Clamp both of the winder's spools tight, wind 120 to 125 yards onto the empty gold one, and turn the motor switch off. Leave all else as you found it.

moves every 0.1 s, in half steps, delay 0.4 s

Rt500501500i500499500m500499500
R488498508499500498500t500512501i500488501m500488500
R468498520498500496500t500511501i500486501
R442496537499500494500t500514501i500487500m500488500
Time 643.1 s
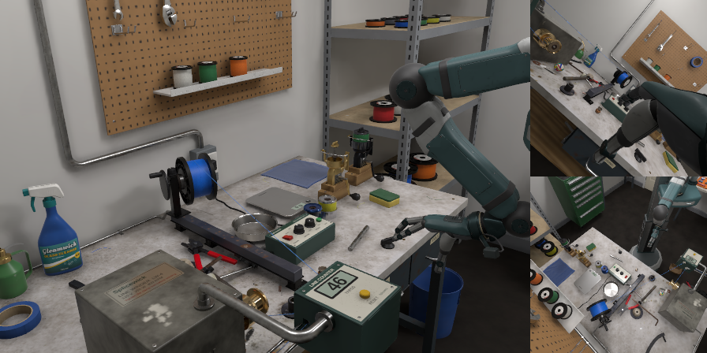C521 R586644492458588522427453550096t515488623i521606624m504606625e578548502

R422496551498500492500t500513500i500488500m500488500
R412494556497500490500t500512500i500488500m500488500
R408494558497498490500t500512500i500488500m500488500
R408492558497498490500t500504500i500495500m500494500
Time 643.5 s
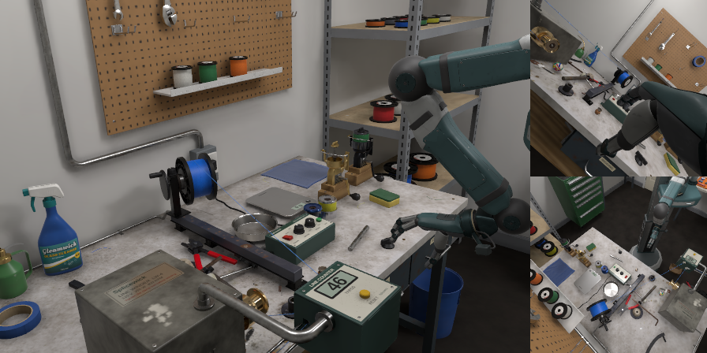C521 R582644495459589521426454550081t515498624i521593625m504596625e577545503

R411492559497500490500t500503500i500496500m500495500
R409496560495500489500t500503500m500496500
R411504559494498487500
R417522554492498484500t500505499i500496499
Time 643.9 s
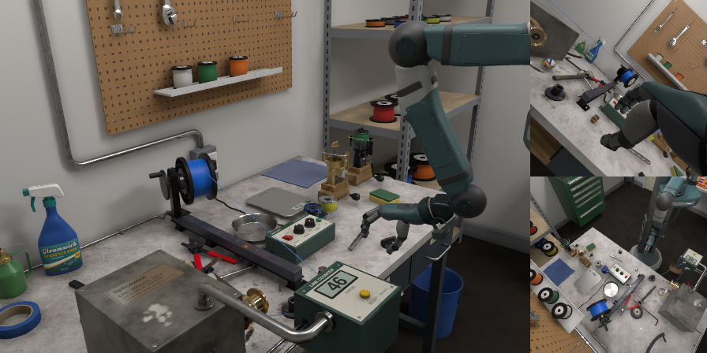C521 R563644507465592520423460550052t515513625i521578625m504581625e576527504

R425544547490498478500t501517497i500489498m500494498
R444554536488500479500t500501500i500501500m500499500
R464550522489500483500m500501500
R483534511493500490500
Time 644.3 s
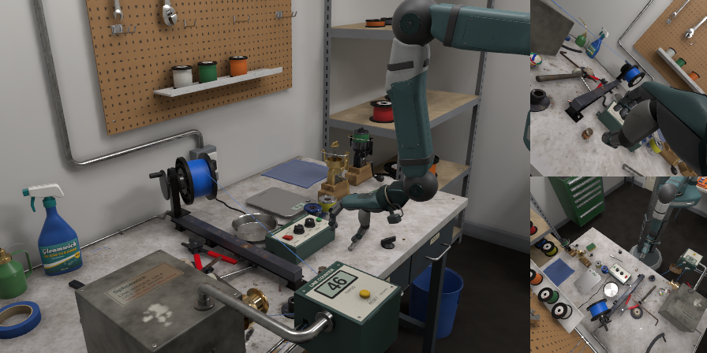C521 R544644519473595516420469551046t515516624i521576625m504577625e577516503

R496514502497500495500
hold
Rt500499500
hold
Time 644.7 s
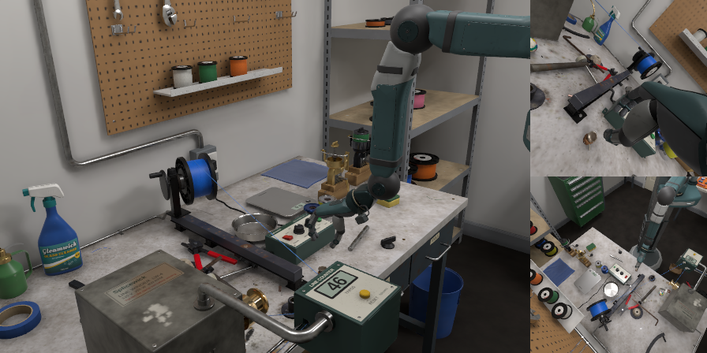C521 R534655526486599508416484552041t515520624i521575625m504575625e577519503

R499512503498500496500
R498530505496500491500
R496546506491500486500
R496560506489502483500
R496560506491502486500
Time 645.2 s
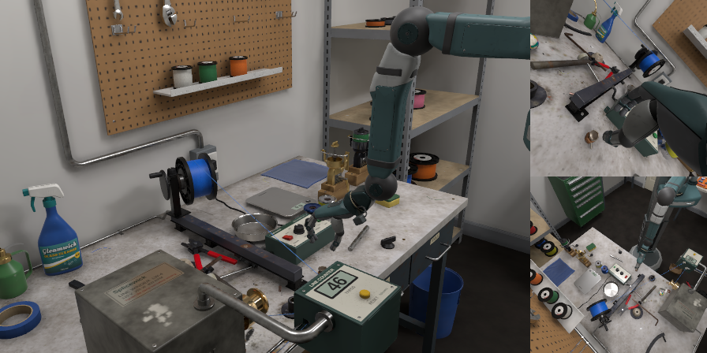C521 R534656526488599508416485552044t515518624i521576625m504576625e577520503

R499550503497500493500
R500540500499500498500
R500534500
R500524500
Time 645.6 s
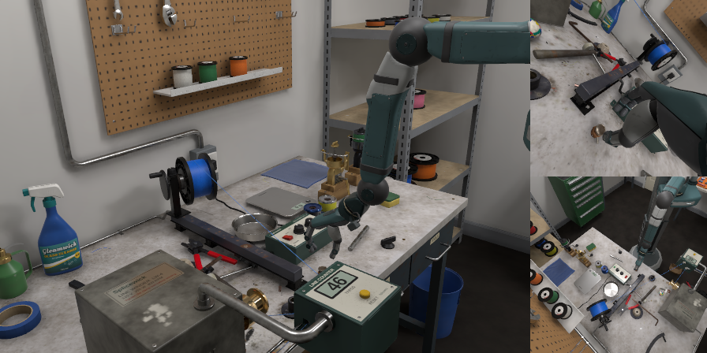C521 R534665526497600502415496553044t515518624i521576625m504576625e576527504

hold
hold
Rt500501500i500499500m500499500
Rt500505500i500495500m500495500
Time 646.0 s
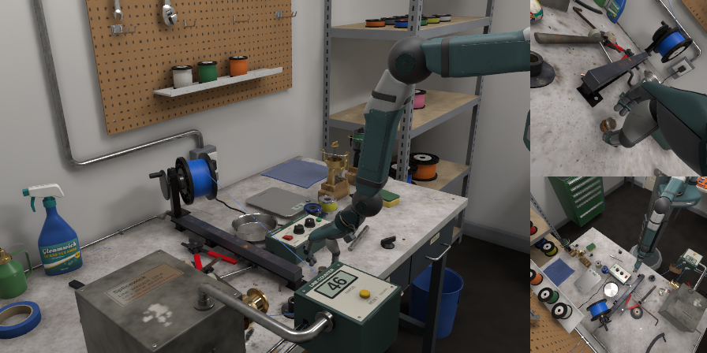C521 R534674527500600500415500553044t515518624i521576625m504576625e577536504

hold
Rt500505500i500496500m500495500
Rt500504500i500496500m500495500
Rt500504500i500496500m500495500
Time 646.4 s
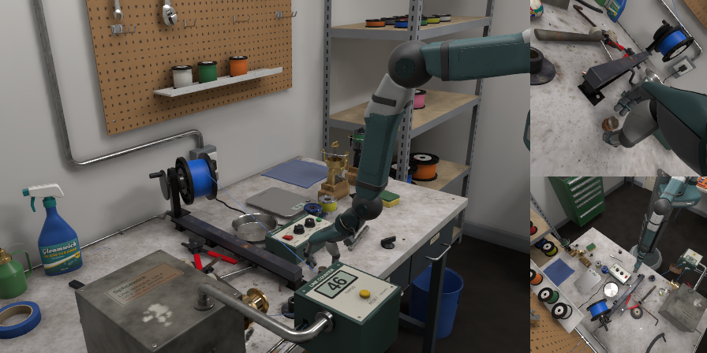C521 R534675527500600500416500553043t515518624i521576625m504576625e577537504

Rt500504500i500496500m500495500
Rt500504500i500496500m500495500
Rt500504500i500496500m500495500
Rt500504500i500496500m500495500
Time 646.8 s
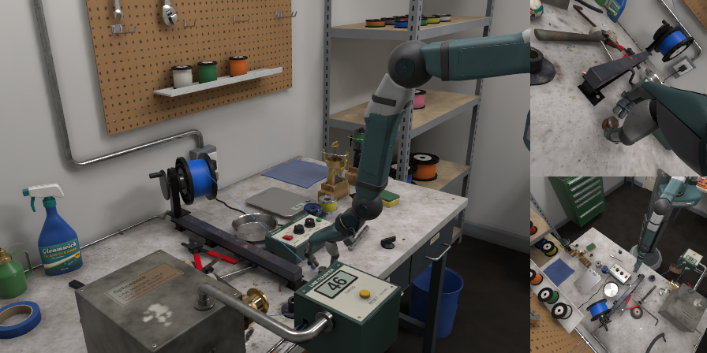C521 R534675527500600500416500553031t515524624i521570625m504569625e577537504

Rt500502500i500496500m500495500
Rt500499500i500495500m500501500
Rt500506498i500497499m500498499
Rt501517495i500493497m500495498
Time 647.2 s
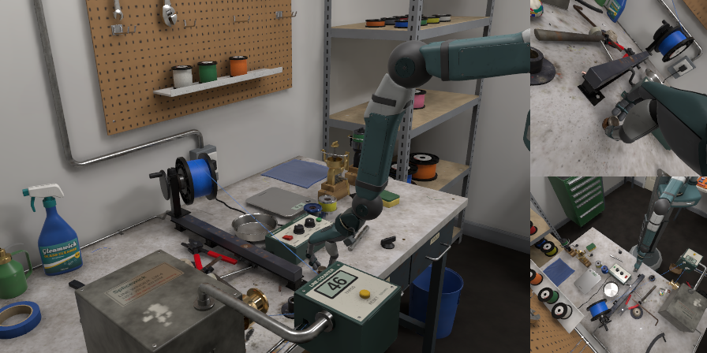C521 R534675527500600500416500553021t515528624i521565625m504563625e577537504

Rt502521493i499491496m500493497
Rt502519495i499490497
hold
Rt501517495
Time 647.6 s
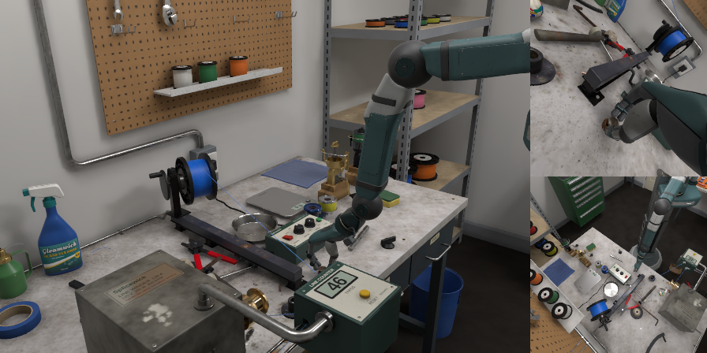C521 R534675527500600500416500553019t515528624i521562625m504562625e577537504

Rt501518494i500488496
Rt501519493i500487495m501493497
R500486500t501518494i499488496
R502462499501500502500t501516495i499490497m501494498
